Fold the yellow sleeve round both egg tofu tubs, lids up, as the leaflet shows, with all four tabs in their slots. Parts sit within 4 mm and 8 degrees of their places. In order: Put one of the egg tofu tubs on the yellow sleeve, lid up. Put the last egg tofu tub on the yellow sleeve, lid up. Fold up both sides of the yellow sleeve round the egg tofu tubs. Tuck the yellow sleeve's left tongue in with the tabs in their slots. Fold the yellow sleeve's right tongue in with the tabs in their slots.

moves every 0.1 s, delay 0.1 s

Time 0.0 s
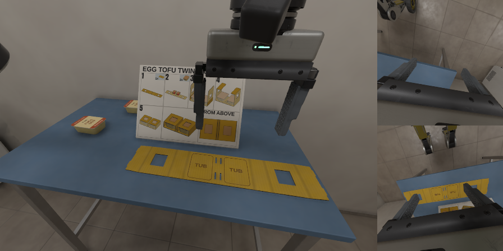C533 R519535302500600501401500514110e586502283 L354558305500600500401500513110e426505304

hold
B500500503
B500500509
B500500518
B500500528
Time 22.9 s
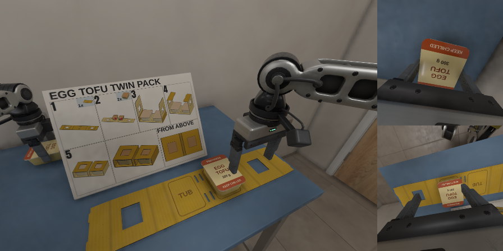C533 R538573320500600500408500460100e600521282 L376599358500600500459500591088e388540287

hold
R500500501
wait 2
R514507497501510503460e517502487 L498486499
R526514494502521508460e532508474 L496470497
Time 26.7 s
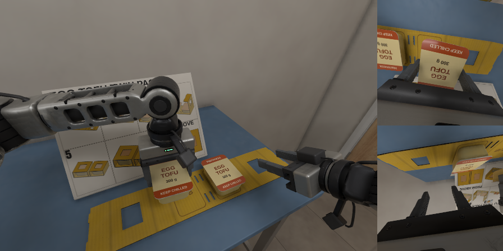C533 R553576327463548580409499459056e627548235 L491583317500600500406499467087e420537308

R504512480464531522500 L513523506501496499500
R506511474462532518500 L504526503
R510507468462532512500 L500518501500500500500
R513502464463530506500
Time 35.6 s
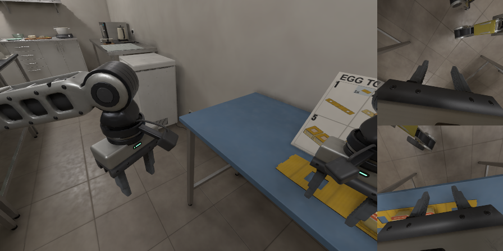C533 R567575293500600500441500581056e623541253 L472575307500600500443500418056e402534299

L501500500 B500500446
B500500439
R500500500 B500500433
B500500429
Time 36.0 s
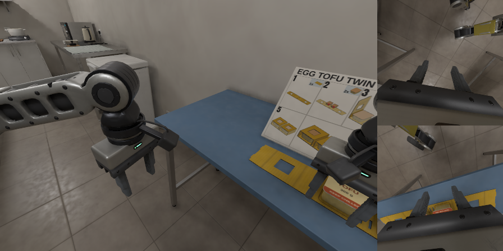C533 R567575293500600500441500581056e623541252 L473575307500600500443500418056e402534299

B500500425
L500500500500501500500 B500500422
L501500500 B500500421
B500500421
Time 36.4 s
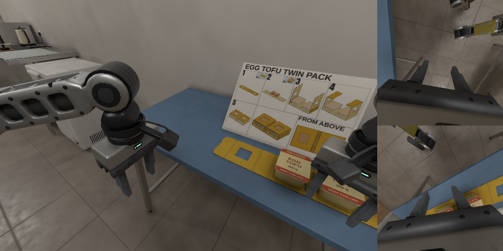C533 R567575293500600500441500581056e623541252 L473575307500600500443500418056e402534300

B500500422
B500500424
B500500428
B500500433
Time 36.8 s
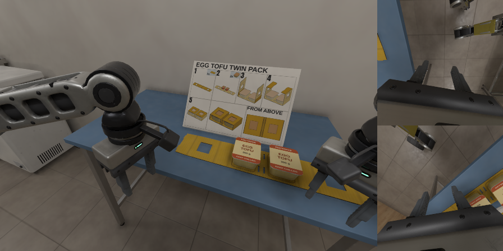C533 R567575293500600500441500580056e623541252 L473575308500600500442500418056e402534300

B500500439
L499500500 B500500445
B500500453
B500500461
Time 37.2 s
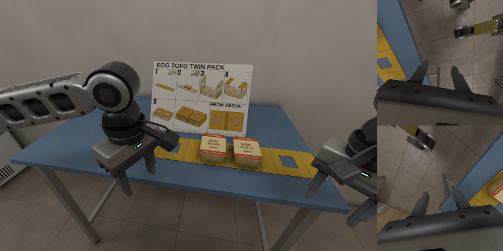C533 R567575293500600500441500580056e623541252 L473575308500600500442500418056e402534300

B500500470
B500500479
B500500489
R499500501 L499500500500499500500
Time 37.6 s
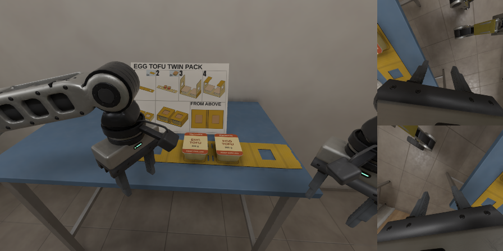C533 R567575293500600500441500580056e623541252 L472575308500600500442500418056e402534300

hold
hold
hold
R501506521500508500500 L497508522500492500500
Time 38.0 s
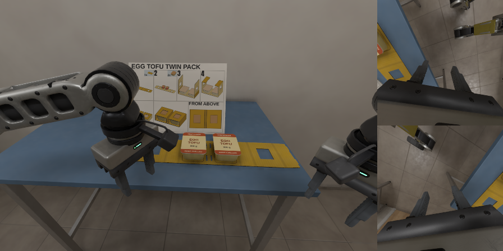C533 R567575293500600500441500580056e623541253 L472575307500600500443500418056e402534299

R501512543500515500500 L494515545500485500500
R501516552500518500500 L492519554500482500500
R502515550500518500500 L492519553500482500500
R503514550500518500500 L492518553500482500500
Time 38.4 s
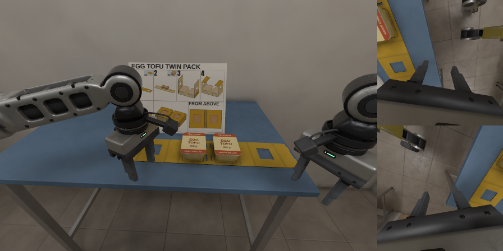C534 R567579308500600500456500590056e619544261 L470580323500600500459500409056e403537300

R502515551500518499500 L492518554501482500500
R502515551501518499500 L493519553501482500500e518505510
R502514550501518499500 L493518549501484500500e519503510
R502513546501517500500 L495510531501490500500
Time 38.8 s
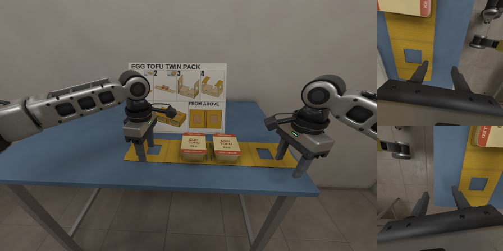C533 R568586330500600499482501598056e609546273 L467589346500600499486499401056e409540304

R501512540501515500500 L498503511
R501507528501510499500
R501504516501505499500
R501502507501502500500
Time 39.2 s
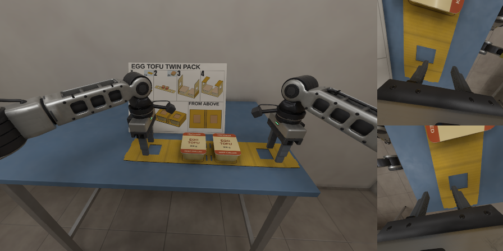C533 R569591347500600499503501600056e599547283 L466591354500600500494500400056e413540305

hold
hold
R501513500501500500497e502502499 L501513500500500500496
R501525500500500500494 L502525500500500500494
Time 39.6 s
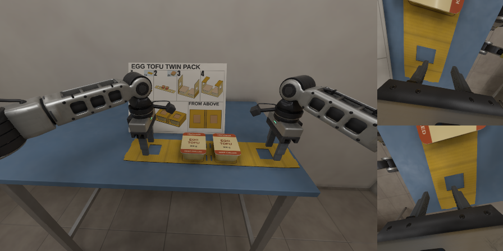C533 R569591348500600500505500600056e598547283 L466591354500600500494500400056e413540305

R502527500 L502527500
R501521500 L502521501
R500515500 L501515500
R500509500 L500509500
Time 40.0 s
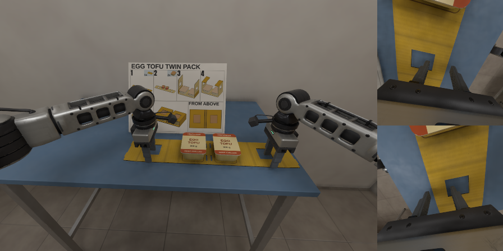C533 R570601348500600499505501600050e598551282 L466601354500600500494500400050e413545305

L500505500
L500501500
hold
R500501500500500500476 L500500500500500500476
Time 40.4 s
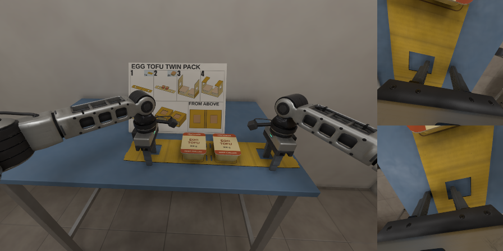C533 R570604349500600500505500600050e598552282 L466604354500600500494500400050e414546305

hold
hold
R500501499500500500500
hold
hold
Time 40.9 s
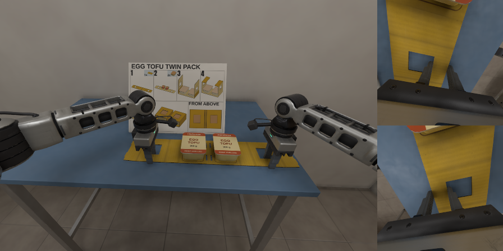C533 R570604349500600500505500600035e598552282 L466604354500600500494500400035e414546305

L501493500501500507500
L501486500501500515500
L502484500501500518500
L503484500501500517500
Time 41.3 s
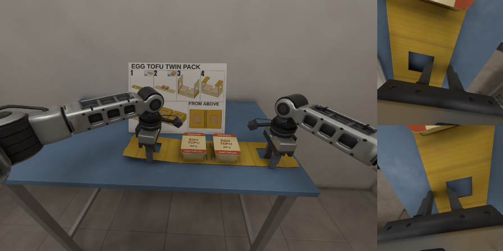C533 R570604348500600500505500600035e598552282 L466600354485599501494500400035e418544307

L504484500501500517500e527486509
L505485500501500517500e529486508
L507485500501500517500e532485507
L508485500501500517500e533484506
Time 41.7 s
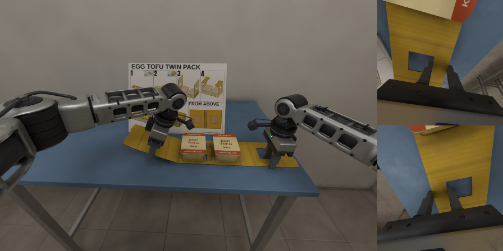C533 R570604348500600500505500600035e598552282 L468594354459591502494500400035e430539311

Re500500500 L509486499501500517500e535484503
R500500500500500499500 L509487499501500517500e538485501
R500494500499500493500 L510488500501501517500e538489498
R499488500499500485500 L510489500501501516521e536494496
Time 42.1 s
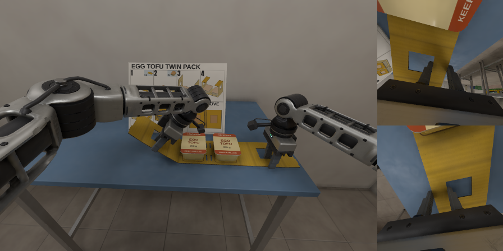C533 R570603348502600500506500600035e598551282 L472588354435576503495499400035e447531313

R498484501499500482500 L506493500501501509500e523496498
R497484501499500483500 L502497500
R496484501499500483500
R495485501499500483500 L499501500501501499508
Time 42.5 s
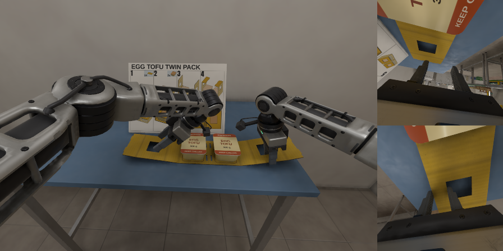C533 R569597349529596499506500600035e592547287 L474585354427568504494500400056e457530312

R494487500499500485500e482488511 L491500498506505497500e478487502
R494488500499500488500e484486509 L482499496510509494500e459475500
R494489500499500489500e484487508 L476499494512512492506e449474497
R493489501499499487500e479488509 L474500494515514491500
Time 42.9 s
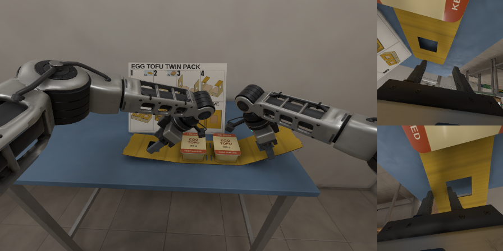C533 R567592349549587497506500600035e584542292 L469585353432571518485511402070e447524312

R492488501499500484500e473486510 L472502495518516491500
R490487500499500483500e470486510 L473505497520517492500e445497486
R490488500499500484521e470489508 L476508500520517494500e447514485
R494493501499499490500e481494504 L478509504521517495500e448528483
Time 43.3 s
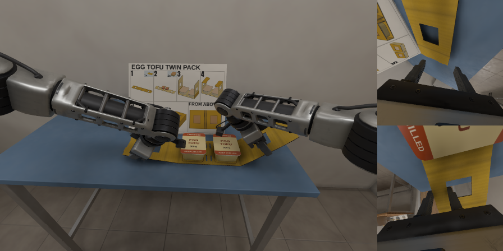C533 R563587349569572496506500600035e573536296 L457587351450568554465541416070e423518308

L479509505522517496500e449534479
R500501500 L480509505523516496500e451539473
R502500499501499501508 L481507504522515496500
R510499497506495503500e527487494 L488503502514510498500e473522478
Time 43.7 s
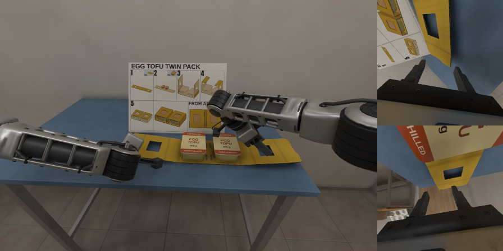C533 R562585349573568496505500600063e568534297 L447590353471548583451567444070e401532298

R520499493512490506500e548479486
R526501490515487508506
R528502491518484508500
R528502493520483507500
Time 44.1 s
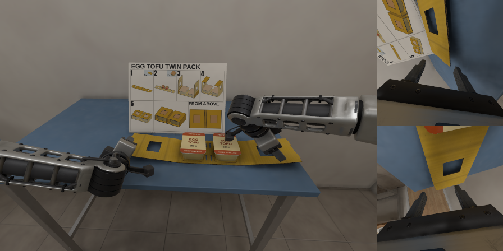C533 R571585346566572521490481598070e586529291 L445591353477541588449572453070e394538292

R526505496521483505500
R523508500521483503500
R522510502522484502500e537508462
R521509503522484502500e532514461
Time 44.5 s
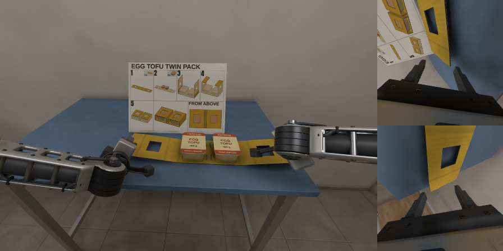C533 R582588345550563559468450580070e609530275 L445591354477541588449572453070e394538293

R518508502520485502500e528522460 Le501501500
R515506501516488501500e520520466
R510503501511492500500e511513478
R504501501506496500500e506510487
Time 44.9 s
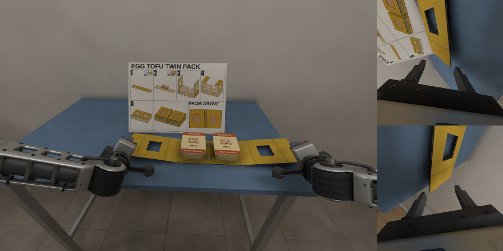C533 R590591345535544583455430556070e621537258 L445591354477541588449572453070e394537293

R502500501e502505495
Re501502498
hold
hold
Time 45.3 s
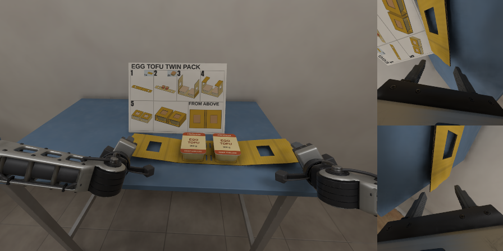C533 R591591346533541585454428553070e622540255 L445591354477541588449572453070e394538293

hold
R498503506 L503503507e502505502
R495505512 L506505513e506512504
R492499511502499498500 L508500510502501502500e504512503
R490489506504497496500 L509489504504503504500e503509501
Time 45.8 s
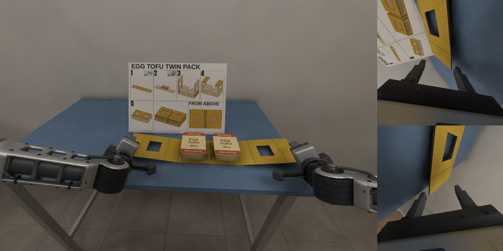C533 R590592348533542585454428553070e621541257 L447592356477541588449572453070e395540294

R488479500506495493500 L512479499507505506500e500508499
R485473497508494491492 L515473495510506508492e502506501
R483474495511493489500 L517474494512507510500
R482476496514493487487 L519476494514507511488
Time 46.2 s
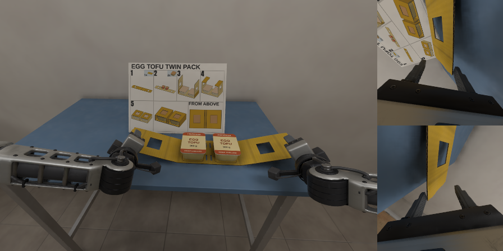C533 R584584349531531590444429543062e621540259 L452584356480530593440571464062e396543294

R481479497514493486500 L519478494516507512500e509508506
R480480497514494486486 L519480495516507512486e509510505
R480480497514494485500 L518481495515506513500e509509505
R480481498513494485487 L520481495515505514487e510511505
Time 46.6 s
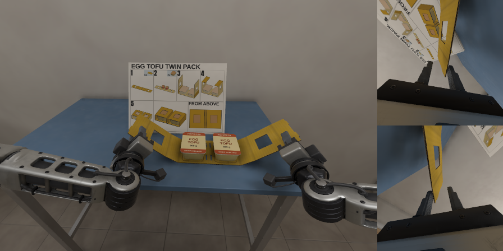C533 R576574347525505597427436522036e619542261 L460574354487505599425564487036e400546297

R480482499512496484500 L521482496514504514500
R478484499510497484491 L521484497512503515491
R479488499507499484500 L520487497509501515500
R482491499505501486500 L518491496506500514500
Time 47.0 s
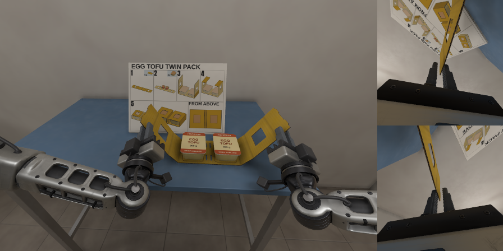C533 R567566346516483597412453506014e616543266 L469566352495483598412547503014e405549300

R488495499503501490500 L512495497504499509500e508505504
R493498499501500495500 L507497499502499505500e503508500
R497499500500500498500
hold
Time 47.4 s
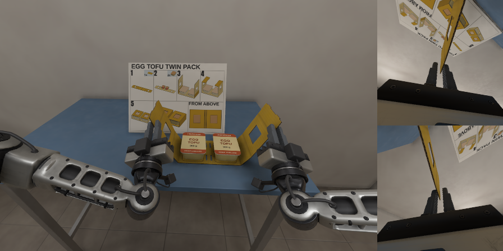C533 R561564346514476596406467505014e613544270 L475564351497476597406533505014e409551302

R500500500
hold
hold
R503501499 L498501500
R505501499500500500486 L495502499500500500486
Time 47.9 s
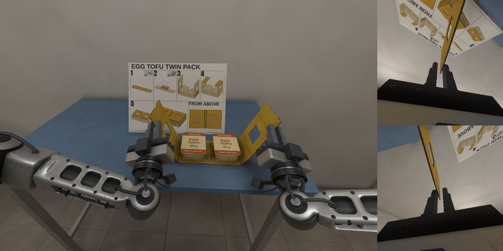C533 R561564346514476596406467505014e613544270 L475564351497476597406533505014e409551302

R503501499
hold
hold
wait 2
R498499500500500493500e499496502 L507498499501500512500
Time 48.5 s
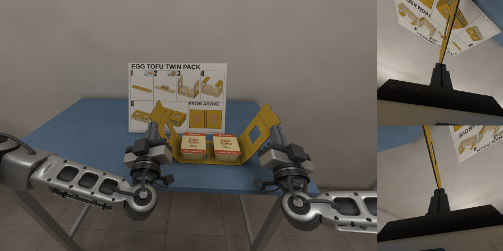C533 R562564346514476596406467505002e614544269 L474564351497476597406533505002e408551301

R496499500500500487500 L514496499501500524500e504494504
R495499500499500485500 L516496499501500528500e502497502
R495499500499500484500 L516497499501501528500e503493503
R494499500499500484500 L516497499501501528500e505488505
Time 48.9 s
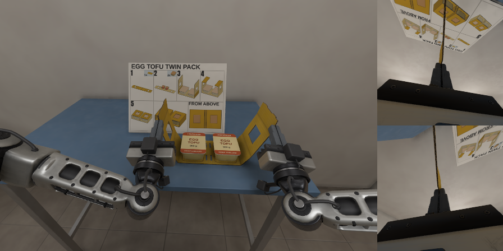C533 R560564346509475596401485506002e613542269 L479562350505474596400499505002e410549302

R494499500499500485500e502501497 L516498499501500528500e507487506
R495499500499500485500 L516499499502500528500e508486506
R496500500499500484500 L516500499502500528500e508485506
R495500500499500484500e502499497 L515501499501500528500e506491504
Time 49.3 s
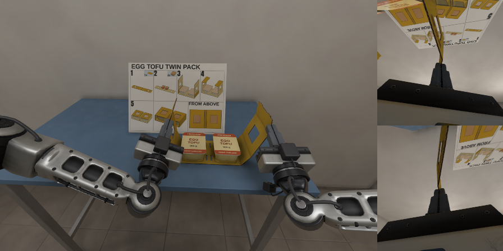C533 R558563346504474597401509506002e614541269 L486562350517476596409458505002e412544305

R495500500499500485500e504504495 L515502499501500528500e504494502
R495500500499499485500 L514503499502500528500e506492503
R494500500499499484500 L514504499502500528500e511487505
R495501500499500484500 L514505499502500528500e512484506
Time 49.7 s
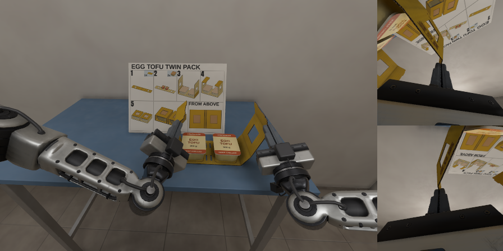C533 R556564346497476597405532505002e615541268 L493563350525483595435424504002e415540306

R495501500499500485500e502499498 L513505499501500528500e513483506
R495501500499500485500e503503495 L513506499501500528500e514483504
R495501500499500485500 L512507499502500528500e511488504
R496502500499500485500 L511508499502500528500e509493503
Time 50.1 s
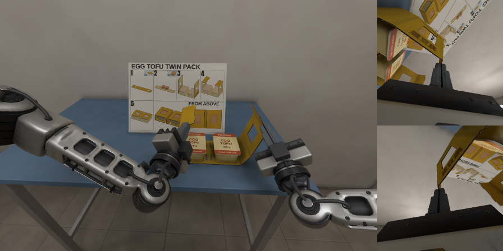C533 R554563346492478597415553505002e615540267 L499565349530493595472404501002e421533309

R495502500499500484500e503500497 L510508499501500527500e511492503
R496502500499499484500e505505494 L510509499501500527500e515486504
R496502500499499485500 L510509499501500528500
R495502500499499485500 L509509499501500528500
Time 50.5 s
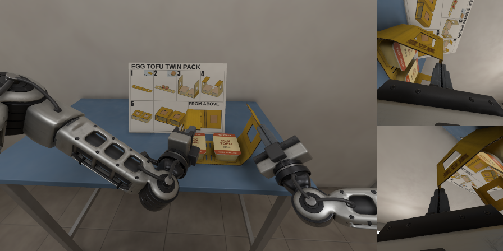C533 R552564346487482598430571504002e616539266 L503568349531503595514401499002e426528310

R495502500499500485500 L508510500501500528500e517491502
R496503500499500485500e501497500 L511512499501500528500e517497503
R496503500499499484500e502502496 L513514499501500528500
R496503500499499484500e501499498 L513516499501500528500
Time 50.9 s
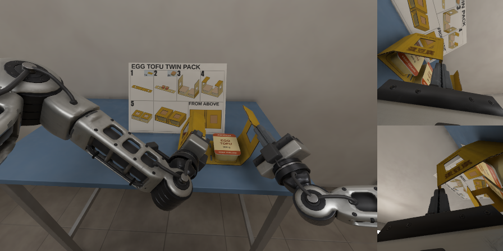C533 R550565347484487598449586503002e616537266 L508573349527514595554416497002e435524312

R496503500499499485500 L512516499501501527500
R496503500499499485500 L510516500501501527500
R497503500499499485500 L509516500501500527500
R497503500499499486500e502500497 L507516500501500526500
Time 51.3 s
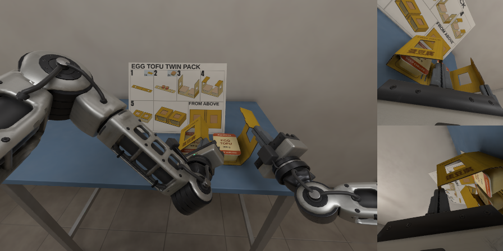C533 R548566347481492598470595502002e616536266 L513580348520521596583445495002e448522312

R497503500499499488500 L505514500501501522500e520502498
R498503499500499492500 L503509500500501515500e510507499
R498502499500499495500 L501506500500500508500e501508501
hold
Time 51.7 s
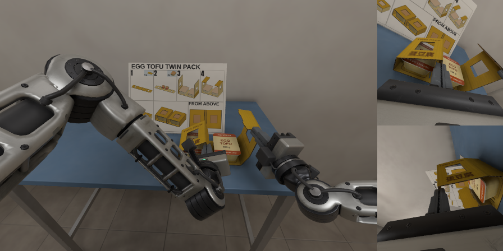C533 R548566347481495598485599502002e616535266 L515585348513524596595471494002e457522311

L500501500499500501500
hold
hold
L501505500500500507500
L502511500500500513500
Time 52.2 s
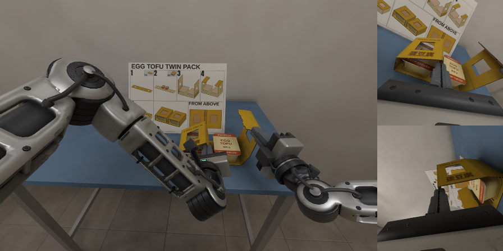C533 R548567347481496598487599502002e616535266 L515585348513525596596472494002e457524311

L502513500500500513500
L501513500500500511500e509510499
L500513500500500510500e502513501
L500512500500500508500e501513501
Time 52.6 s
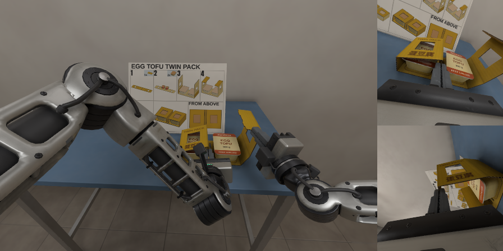C533 R548566347481496598487599502002e616535266 L516590348508526596599490494002e462526311

L500510500499500505500
L499507500499500503500
L499505500499500502500
L499505500
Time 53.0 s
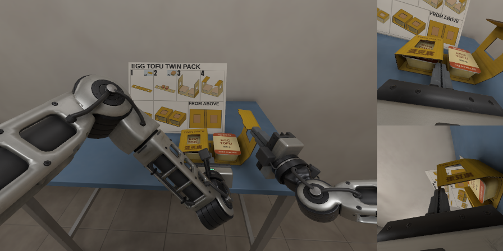C533 R548566347481496598487599501002e616535266 L516594348506526596600499494002e463530311

hold
hold
hold
L499500500
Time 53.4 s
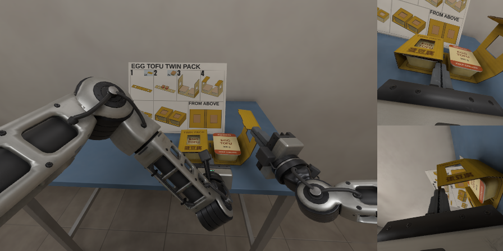C533 R548566347481496598487599502002e616535266 L516595348506526596600500494002e463531311

hold
L499501500
L499503500e494507502
L499504500e492510502
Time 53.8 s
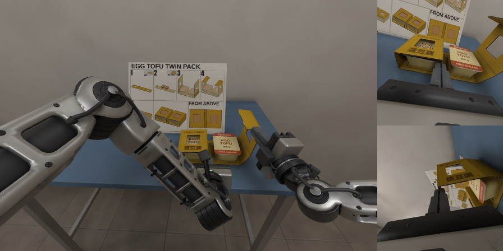C533 R548566347481496598487599501002e616535266 L515596348506526596600500494002e463531311

L500503500e494508502
L500502500
L500502500
hold
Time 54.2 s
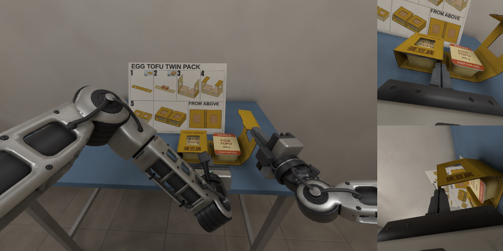C533 R548567347480496598487599502002e616535266 L515597348505526596600500494002e460535311

hold
L500501500
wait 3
L500500500500500500514
L500500500500500500506
hold
